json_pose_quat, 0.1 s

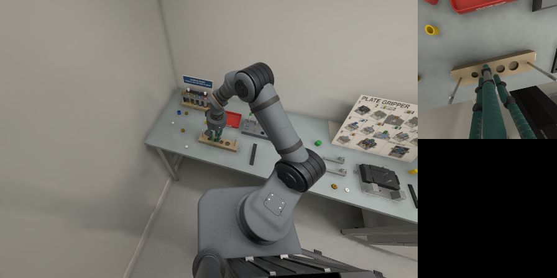R 503 105 58, 0 0 -100, 17 -99 0, 31. Camera 9 165 825, 54 -2 -84, -5 -100 0
{"arm": {"position": [0.503, 0.105, 0.058], "rotation": [0.000, -0.996, -0.086, 0.000], "gripper": 0.031}}

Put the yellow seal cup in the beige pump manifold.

{"arm": {"position": [0.525, 0.113, 0.065], "rotation": [0.000, -0.996, -0.086, 0.001], "gripper": 0.035}}
